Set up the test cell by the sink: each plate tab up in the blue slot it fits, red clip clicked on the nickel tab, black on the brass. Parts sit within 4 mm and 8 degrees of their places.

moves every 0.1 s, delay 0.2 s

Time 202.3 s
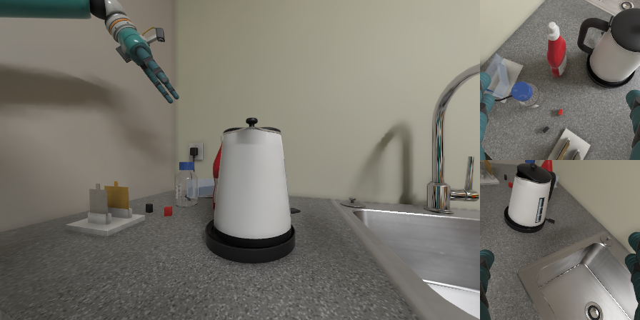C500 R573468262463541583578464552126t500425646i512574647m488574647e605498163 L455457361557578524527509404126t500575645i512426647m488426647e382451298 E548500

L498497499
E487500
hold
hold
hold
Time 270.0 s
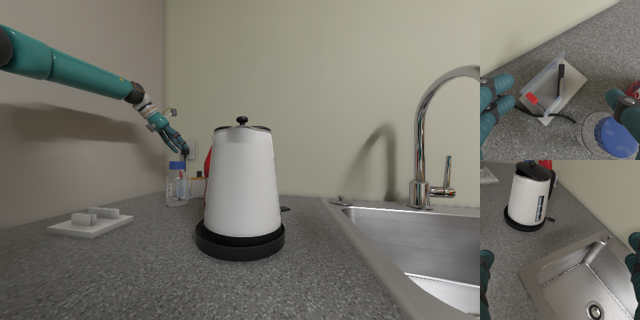C500 R571467266460541582575464555126t500425646i512574647m488574647e609497168 L444491410554574539559500419090t500554646i512447647m488447646e394455315 E546500

done
